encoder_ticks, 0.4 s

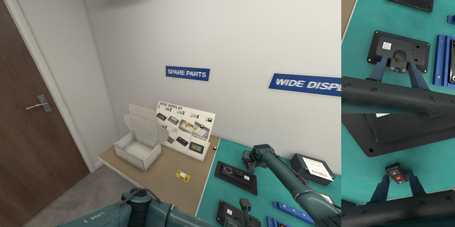R joints 48 25 -36 48 28 -60 -149, 660 -361 17, 43 -16 -89, 34 94 0, 42. L joints 45 -12 -95 86 13 -85 -100, 336 -196 37, 52 -19 -83, -34 -94 0, 49. Torso joints 450. Base. Camera 119 16 605, 87 15 -47, 17 -98 0
2593,2331,1634,2589,2370,1360,351,42,2562,1908,971,3021,2198,1076,905,49,450,0,0,2048

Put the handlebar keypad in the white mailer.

2594,2331,1633,2588,2370,1360,351,0,2562,1908,971,3021,2198,1076,904,0,450,0,0,2048
